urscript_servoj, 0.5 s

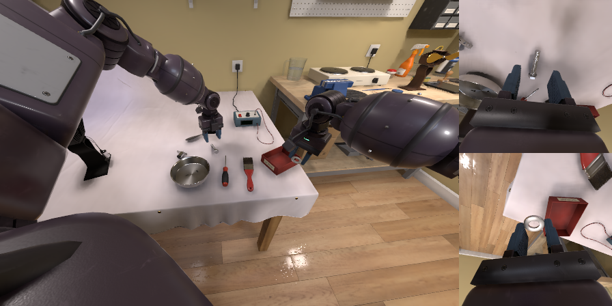R joints 110 27 -74 76 -95 83 -102, 707 108 139, 3 8 -100, 8 99 8, 32. L joints -54 138 44 80 123 -50 -104, 680 482 70, 0 -1 -100, 91 -41 0, 50. Torso joints 128. Camera 272 53 473, 59 47 -65, 63 -78 0
servoj([1.9125, 0.4639, -1.2941, 1.3278, -1.6651, 1.4505, -1.7858]) # right
rq_move(168) # right
servoj([-0.9408, 2.4068, 0.7642, 1.4023, 2.1453, -0.8766, -1.8158]) # left
rq_move(120) # left
set_torso([0.128])

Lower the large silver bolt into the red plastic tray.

rq_move(254) # right
servoj([-0.9698, 2.4595, 0.7353, 1.4874, 2.0925, -0.7712, -1.7012]) # left
rq_move(158) # left
